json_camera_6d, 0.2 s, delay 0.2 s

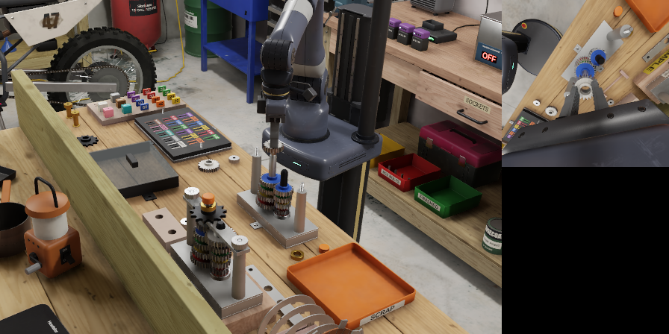R 58 -67 1629, -2 87 48, -3 48 -87, 26. Base. Camera 959, 3 -87 -49
{"arm": {"position": [0.058, -0.067, 1.629], "rotation": [0.999, 0.034, -0.015, -0.029, 0.483, -0.875], "gripper": 0.026}, "base": [0.000, 0.000, 0.000]}

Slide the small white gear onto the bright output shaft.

{"arm": {"position": [0.057, -0.028, 1.651], "rotation": [0.999, 0.033, -0.015, -0.029, 0.484, -0.874], "gripper": 0.000}, "base": [0.000, 0.000, 0.000]}
